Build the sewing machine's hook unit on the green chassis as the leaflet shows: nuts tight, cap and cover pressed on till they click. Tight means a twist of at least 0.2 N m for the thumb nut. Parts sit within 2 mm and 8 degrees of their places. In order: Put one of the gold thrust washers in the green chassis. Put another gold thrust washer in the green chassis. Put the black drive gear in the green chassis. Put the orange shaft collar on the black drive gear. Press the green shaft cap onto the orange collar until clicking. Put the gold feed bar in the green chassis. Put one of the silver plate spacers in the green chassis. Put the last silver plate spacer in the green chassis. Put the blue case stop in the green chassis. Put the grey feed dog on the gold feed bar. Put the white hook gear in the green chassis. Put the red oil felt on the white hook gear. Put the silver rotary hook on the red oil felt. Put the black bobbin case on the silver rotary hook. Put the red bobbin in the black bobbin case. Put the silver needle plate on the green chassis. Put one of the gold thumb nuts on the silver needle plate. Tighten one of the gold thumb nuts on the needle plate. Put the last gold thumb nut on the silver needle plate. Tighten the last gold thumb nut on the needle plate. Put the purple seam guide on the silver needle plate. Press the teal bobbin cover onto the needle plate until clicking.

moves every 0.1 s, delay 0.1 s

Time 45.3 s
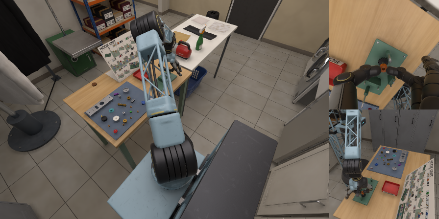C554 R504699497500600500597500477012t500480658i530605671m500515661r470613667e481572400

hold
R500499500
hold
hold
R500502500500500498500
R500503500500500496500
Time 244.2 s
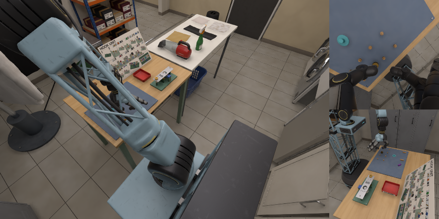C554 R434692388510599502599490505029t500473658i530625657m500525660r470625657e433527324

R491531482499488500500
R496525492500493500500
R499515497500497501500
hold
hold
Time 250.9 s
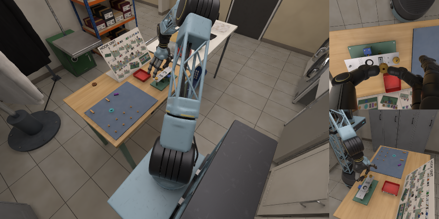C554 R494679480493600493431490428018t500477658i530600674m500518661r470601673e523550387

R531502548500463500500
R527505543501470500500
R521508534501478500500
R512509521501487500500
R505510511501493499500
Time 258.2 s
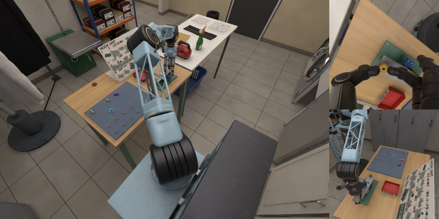C554 R509693504500600493486493401017t500478658i530595676m500518660r470595676e474588405

hold
R500501500t500504498r500499500
Rt500502499m500497498
Rt500499500m500500501r500501500
Rm500501500r500501500
Rt500498500m500501500
Rm500502500
Rt500497500m500503500
Rm500504500
Ri500512494m500504500r500512494
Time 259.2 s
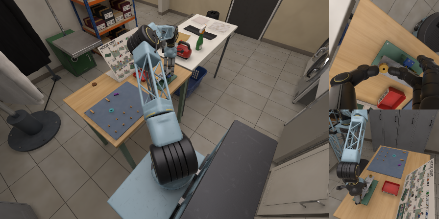C554 R509693504500600493486493401021t500476658i530595676m500520660r470596676e474588405

Ri500520489m500502500r500517491
R500499500500499500500t500500501i500520488r500520487
R500499500500485500500i500516489r500516488
R500500500500468500500t500501500i500510492
R500500499500458500500i500507494r500508494
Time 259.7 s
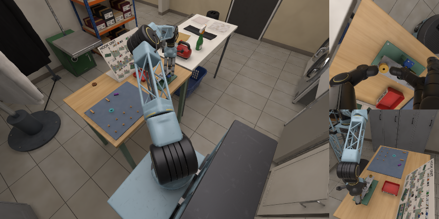C554 R509693504501600493494493400026t500474658i530617663m500523660r470616664e474587405

R500499500500456499500
R500499500500456499500
R499500500500456500500i500501499r500501499
R500500499500456500500
R500499500500456500500
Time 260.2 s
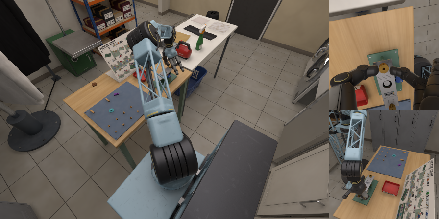C554 R509693504507600495568492427025t500475658i530624657m500523660r470624657e475582403

R500499499500457500500
R500499500500457500500
R500499500500456500500
R500499500500456500500
R500500499500456500500
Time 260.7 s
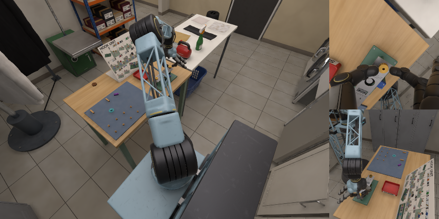C554 R509693504508600502600492501025t500475658i530624657m500523660r470625657e480575401

R500500499500456500500
R500499500500456500500
R500499500500457500500
R500499500500457501500
R500500499500456501500
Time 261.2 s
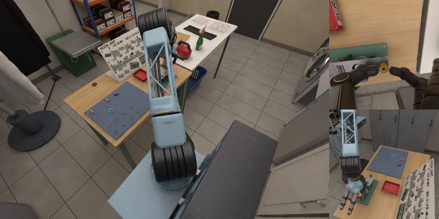C554 R509693504505600507567491574025t500475658i530624657m500523660r470625657e489568399

R500500500500456500500
R500499500500456500500
R500500499500457501500
R501500499500457501500
R501500500500455500500
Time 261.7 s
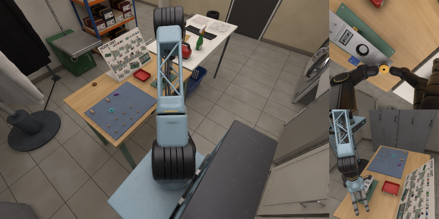C554 R509693504499600509491491599025t500475658i530624657m500523660r470625657e503565399

R500500500500454500500
R500500500500455500500
R500500499499455501500
R500499500499455501500
R501500500500455500500
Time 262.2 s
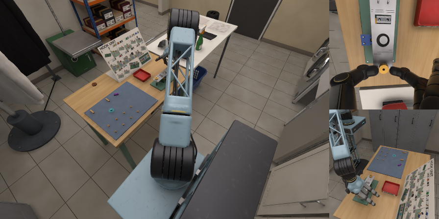C554 R508693504493600505419492558025t500475658i530624657m500523660r470625657e515568400

R501500500500455500500
R500500499500454500500
R500500500500454500500
R500500500500455500500
R500500500500455500500
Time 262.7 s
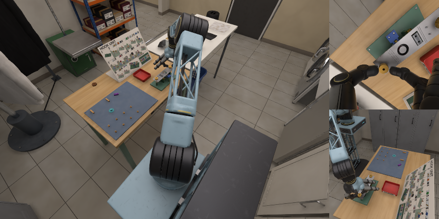C554 R509693504493600498403492477025t500475658i530624657m500523660r470625657e524574401

R500500500500455500500
R500500500500460500500
R500500500500477500500
hold
R499500500
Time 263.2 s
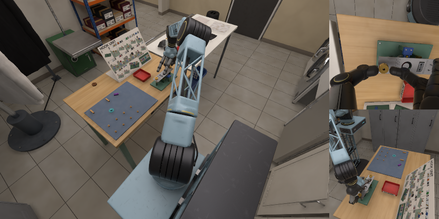C554 R509693504496600494442493419025t500475658i530624657m500523660r470625657e527579403

hold
hold
R499500501499500501500
R499500501498500502500t500502500m500497499
Rt500505500m500495499
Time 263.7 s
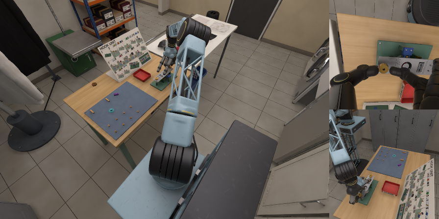C554 R509693504496600493442492419025t500475658i530624657m500523660r470625657e527579403

Rm500495500
Rt500504500m500495500
Rt500499500m500500501
Rt500501498i500499501m500497498r500498501
Rt500503498i500493505m500494497r500493506
Rt500503498i500493506m500496497r500493506
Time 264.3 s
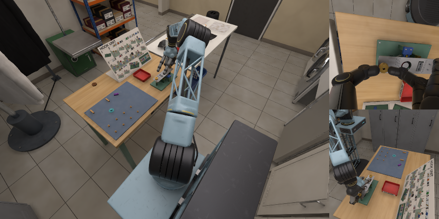C554 R509693504494600492442490419019t500477658i530624657m500519660r470624657e527581403

R500500500500506500500t500504498i500492506m500494497r500493506
R500500500500523500500i500492506m500493497r500492506
R499499500500538500500i500492506m500492497r500492506
R499499500500545500500t500505498i500492505m500492496r500492505
R499500500501546500500i500492505m500492496r500492505
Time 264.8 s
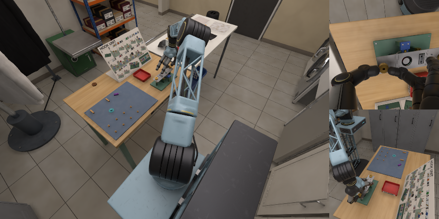C554 R509693504492600494420490441018t500477658i530612667m500519660r470613667e526578403

R500500499501546500500i500492505r500492505
R499500499500546500500i500492505r500492505
R499500499500545500500i500492504r500493504
R499500499500545500500
R499500499500546501500
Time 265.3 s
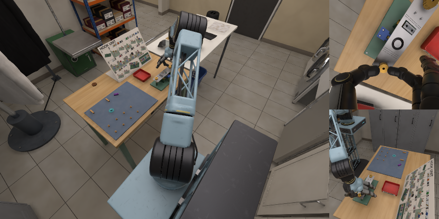C554 R508693504490599503403490522018t500477658i530600674m500518660r470601674e521570400

R498500499500546501500i500497501r500498501
R498500499500545500500
R498500499500544499500
R498500499500544500500
R498500500500544500500
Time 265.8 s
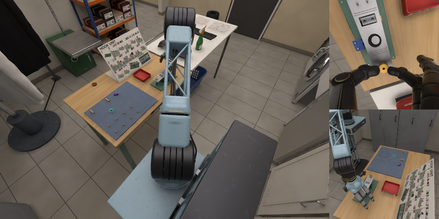C554 R509693504495599510453489587018t500477658i530595676m500518660r470598675e509565398

R498500500500543500500
R497500500500543499500
R498500500500544499500
R498500501500544500500
R498500501500544500500
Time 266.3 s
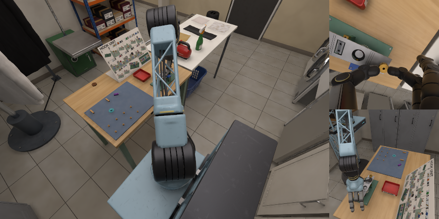C554 R509693504503599511532489594018t500478658i530595676m500518660r470598675e494565398

R498500501500544499500
R498500501500544499500
R498500501500544499500
R499500501500543500500
R499500502500543500500
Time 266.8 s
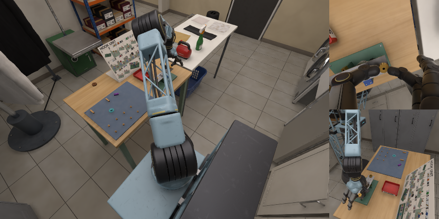C554 R509693504510599505591489539018t500478658i530595676m500518660r470598675e481572400

R499500502500544499500
R499500501500544499500
R499500501500544500500
R500500501500544500500
R500500501500544500500
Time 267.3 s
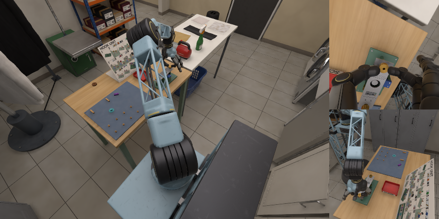C554 R509693504510599497591490460018t500478658i530595676m500519660r470598676e475581402

R500500501500543500500
R500500501500543500500t500504499m500491495r500499500
R500501501500544500500
R500501500500545500500
R500501500499545500500t500503499r500498501
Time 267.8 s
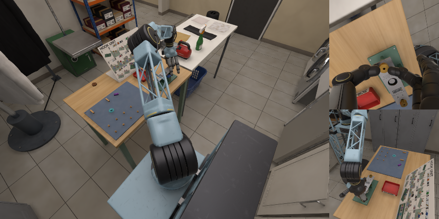C554 R508693504504600492532491406017t500479658i530595676m500519660r470597676e475587405

R500501500499534500500
R500501500500516500500
R499501500500503500500
hold
hold
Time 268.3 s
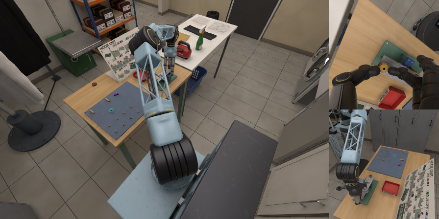C554 R508693504499600491485491402017t500479658i530595676m500519660r470595677e475590406

Rt500501500m500495498
Rt500499500m500499500
Rm500501500
hold
Rt500498500m500502500
Rt500498500m500503500
Rt500497500m500504500
Ri500511494r500511494
